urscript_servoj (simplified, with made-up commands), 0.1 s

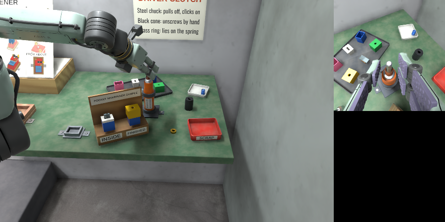R joints -79 102 83 137 -61 -66 109, 719 50 930, 72 1 -70, 2 -100 0, 31. Torso joints 620. Base. Camera 131 -399 1290, 69 44 -58, 54 -84 1
servoj([-1.3756, 1.7795, 1.4423, 2.3996, -1.0596, -1.1510, 1.9037])
rq_move(190)
set_torso([0.620])
set_base([0.000, 0.000, 0.0000])

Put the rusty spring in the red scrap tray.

rq_move(234)
set_base([0.000, 0.000, -0.0002])
